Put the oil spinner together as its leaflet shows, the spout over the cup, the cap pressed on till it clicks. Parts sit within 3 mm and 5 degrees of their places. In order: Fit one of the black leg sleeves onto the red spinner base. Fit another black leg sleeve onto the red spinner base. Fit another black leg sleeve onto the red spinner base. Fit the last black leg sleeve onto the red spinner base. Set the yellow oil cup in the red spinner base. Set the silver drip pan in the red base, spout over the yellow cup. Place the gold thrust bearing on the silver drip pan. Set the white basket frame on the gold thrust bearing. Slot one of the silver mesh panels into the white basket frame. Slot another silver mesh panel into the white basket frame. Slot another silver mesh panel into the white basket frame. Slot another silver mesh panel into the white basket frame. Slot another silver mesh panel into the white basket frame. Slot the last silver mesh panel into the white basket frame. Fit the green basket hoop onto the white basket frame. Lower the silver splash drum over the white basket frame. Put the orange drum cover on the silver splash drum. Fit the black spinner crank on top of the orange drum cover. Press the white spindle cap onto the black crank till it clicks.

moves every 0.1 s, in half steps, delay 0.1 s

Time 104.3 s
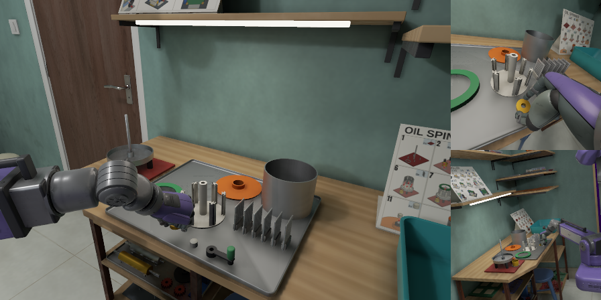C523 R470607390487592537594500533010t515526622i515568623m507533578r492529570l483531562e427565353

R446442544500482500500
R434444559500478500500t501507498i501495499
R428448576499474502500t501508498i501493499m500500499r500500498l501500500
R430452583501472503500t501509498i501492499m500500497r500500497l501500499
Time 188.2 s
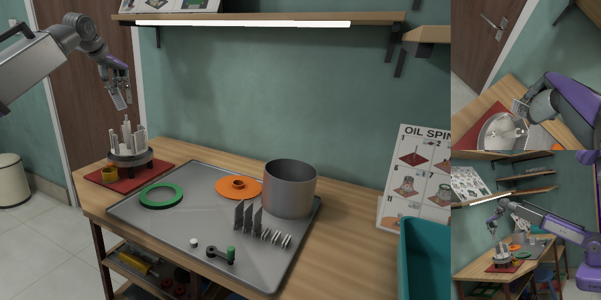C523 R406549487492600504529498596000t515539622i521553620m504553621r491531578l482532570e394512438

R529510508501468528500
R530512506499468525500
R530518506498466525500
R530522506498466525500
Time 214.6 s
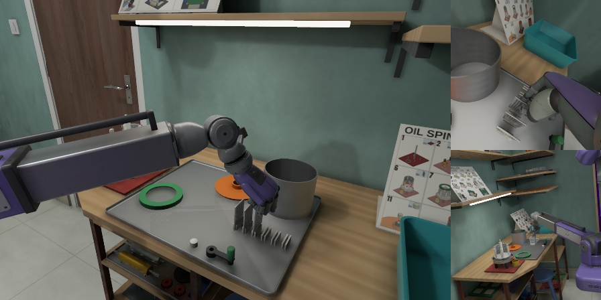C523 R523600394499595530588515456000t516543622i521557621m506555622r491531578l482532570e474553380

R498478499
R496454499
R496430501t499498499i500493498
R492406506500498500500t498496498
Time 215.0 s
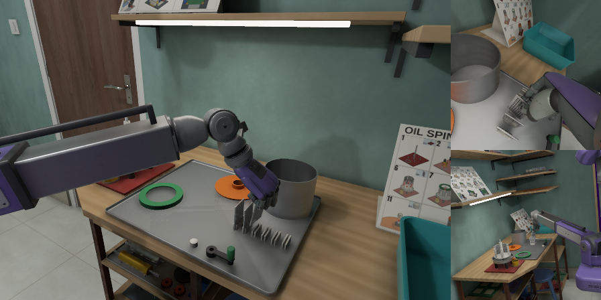C523 R523591394499595530588515455000t516540622i521556621m505553621r491531578l482532570e474546380

R483394511500494500500t498497497i500493498
R465392520498490499500t498501496i500493498
R449402529498486499500t499507497i499493498
R432424542499480502500t500509498i499493498
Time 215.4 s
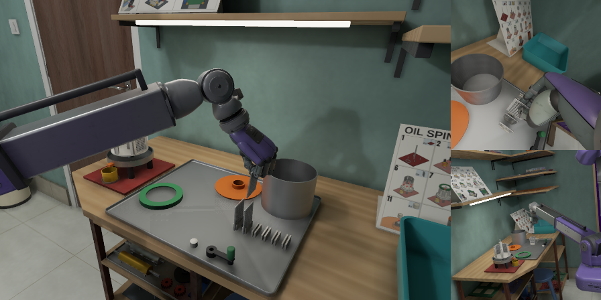C523 R516571399497596529591514462000t514536620i521551620m505551620r491531578l482532570e469529382

R417442553499474502500
R405464558500472500500
R399480562500472500500i500505502
R397488563500472500500i501507502
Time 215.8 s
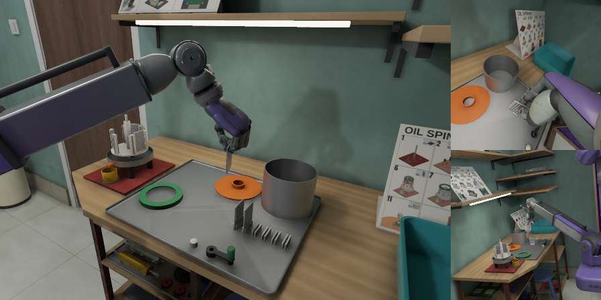C523 R497564410492596527597514479000t514538621i521553621m505551620r491531578l482532570e454522388

R396490565499472502500i501507502
R397490563499474502500t500506498i501507502
R399490564500474500500m500496498
R398490566500474500500t499504498i499500500
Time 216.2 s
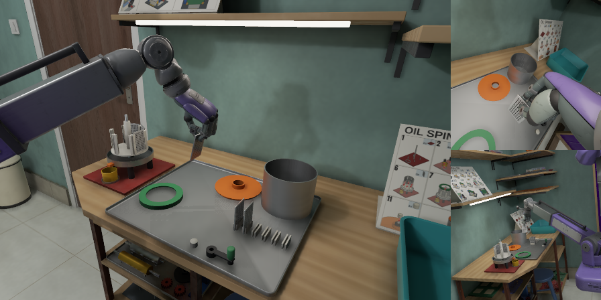C523 R479563421488596525599514495001t515540621i522561623m505551620r491531578l482532570e438522395

R398490566500474500500
R399488564499474502500
R398488561499474502500
R397488563500474500500
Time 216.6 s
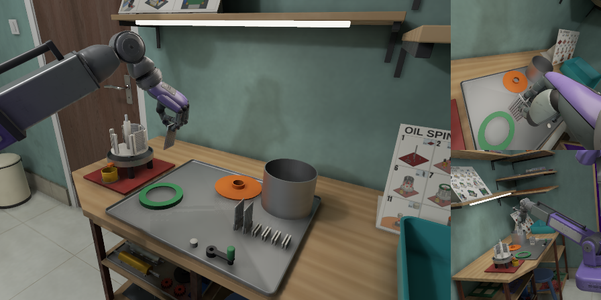C523 R459561434484596521598513512001t515539620i521560622m505551620r491531578l482532570e422520403

R399488564500474500500
R398486566500474500500
R400486566499474502500
R400486566499474502500
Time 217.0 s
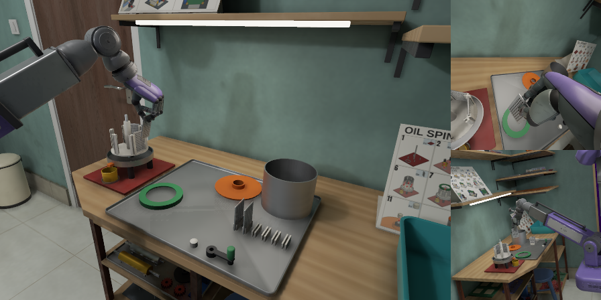C523 R439558447482597518595513529001t515539620i521560622m505551620r491531578l482532570e407519411

R401486564500474500500
R401486564502474501500
R403490563502474501500
R413496558500476500500
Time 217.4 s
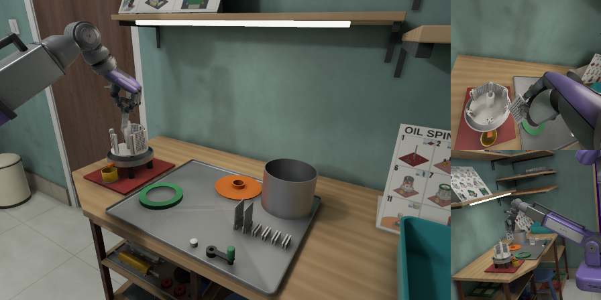C523 R417556462479597513587512547001t515539620i521560622m505551620r491531578l482532570e394517419

R422504551500480500500
R439514540499484502500
R456520529501488503500
R475520517502492501500
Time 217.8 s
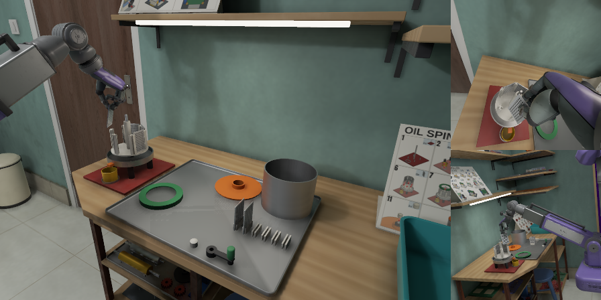C523 R405559469478597511582513556001t515539620i521560622m505551620r491531578l482532570e385519426

R487516508
hold
hold
hold
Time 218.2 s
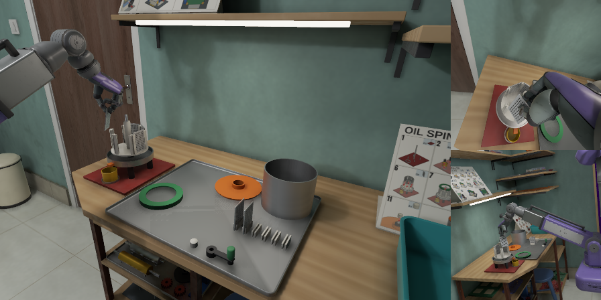C523 R404561470478597511582512556001t515539620i521560622m505551620r491531578l482532570e384521426

hold
hold
R501500496
R503500497
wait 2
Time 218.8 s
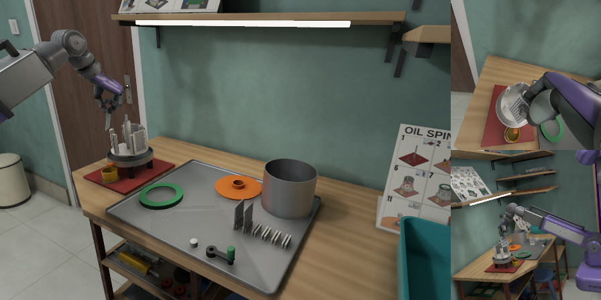C523 R405561470478597511582512556001t515539620i521560622m505551620r491531578l482532570e384521426

hold
R499498496501494498500
R499498496504488495500
R499498497505480491500
R499500497508474488500
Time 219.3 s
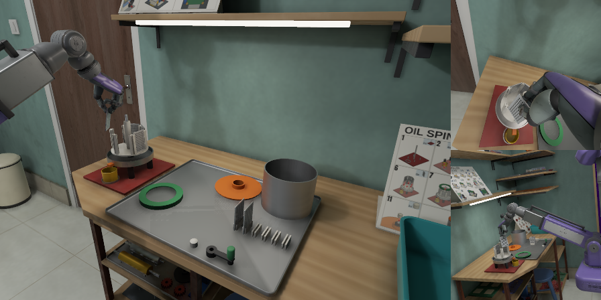C523 R405561470481597511576508564001t515539620i521560622m505551620r491531578l482532570e384522424

R499500497509470486500
R499500497511468487500
R499500497509468486500
R499500497508470488500
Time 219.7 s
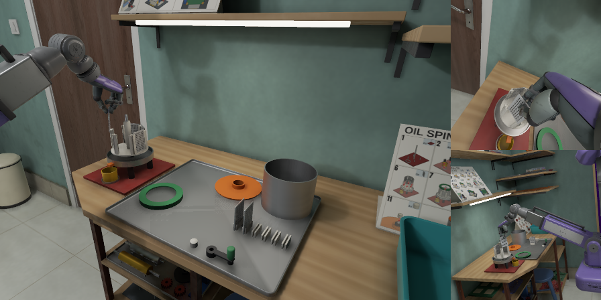C523 R404562470487598514561497579001t515539620i521560622m505551620r491531578l482532570e385525420

R499500497508476490500
R499500497506484494500
R501498498503492497500
R501498498
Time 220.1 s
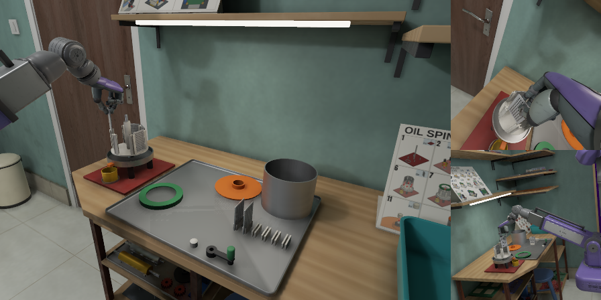C523 R404562470490598516552492585001t515539620i521560622m505551620r491531578l482532570e386526417

hold
hold
R501500498503500499500
R501502498
R501506498503498499500
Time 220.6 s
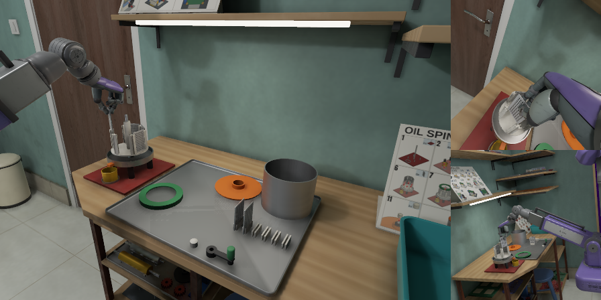C523 R404562470490598517552491585001t515539620i521560622m505551620r491531578l482532570e386527417

R501508498
R501508496
R499506496
R501504498
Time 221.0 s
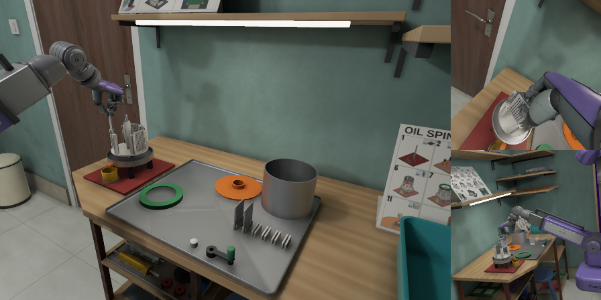C523 R404564470490598517551490585001t515539620i521560622m505551620r491531578l482532570e386529417

R501502498
R501502498
hold
hold
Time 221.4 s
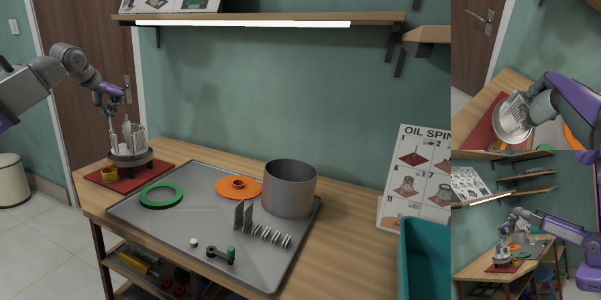C523 R404565470490598517552490585001t515539620i521560622m505551620r491531578l482532570e386529417

hold
R501506498
R501516498501502498500
R499526497
R499534497501502496500
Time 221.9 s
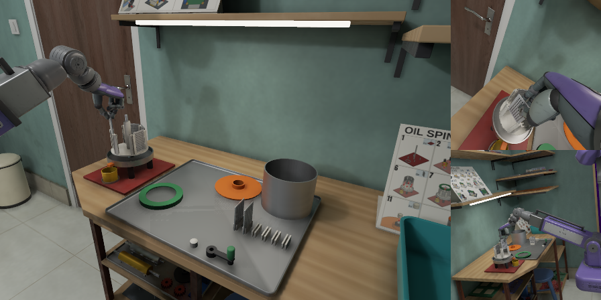C523 R404568470491598517552490585001t515539620i521560622m505551620r491531578l482532570e385532416

R499538497504500495500
R499540497504500495500
R499540497
R501540498501500496500
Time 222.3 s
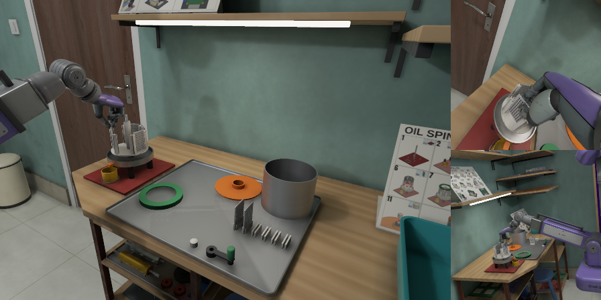C523 R404577470494598519552487584001t515539620i521560622m505551620r491531578l482532570e383540415

R501530498
R501518498
hold
hold
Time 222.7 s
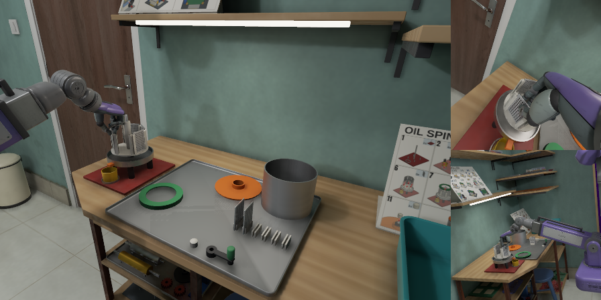C523 R404580470495598519552486584001t515539620i521560622m505551620r491531578l482532570e383544415

hold
Rt500496500i501500500m501511503
Rt499493500
Rt499492500m501511502
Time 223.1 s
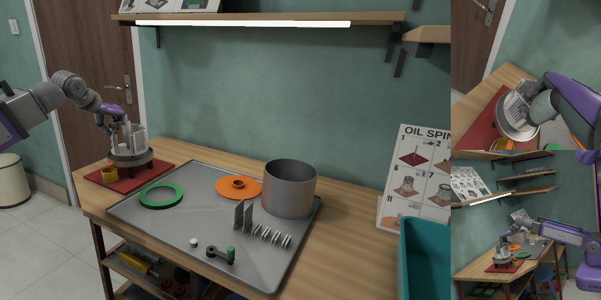C523 R404580470495598519552486584010t515535620i522560622m506559622r491531578l482532570e383544415

Rt500498500m500507501
Rt500503500i499500500
Ri498499500m499500501
Rm499496500
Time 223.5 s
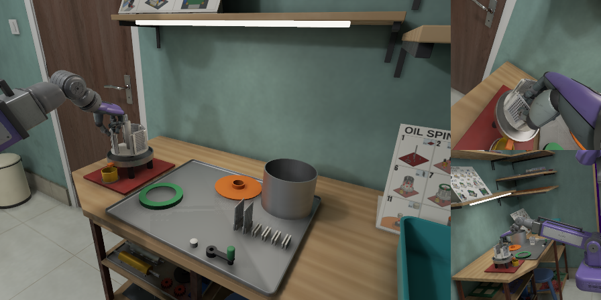C523 R404580470496598519552486584012t515535620i521561622m506563623r491531578l482532570e383544415

Ri499498499m499492499
Ri500499500m500490498
Ri501500500m500492498
Rm500500499
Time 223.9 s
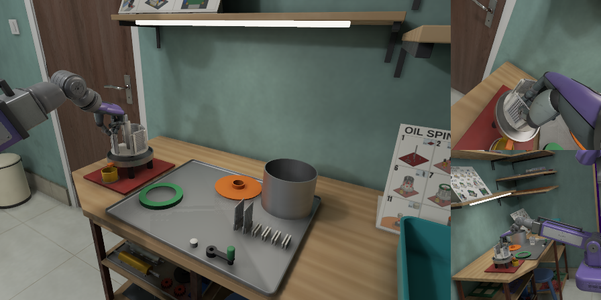C523 R404580470495598519552486584005t515536620i520560622m506552621r491531578l482532570e383544415

Ri501501500m500505501
Rm500506501
R501496498
R501492498m500502500
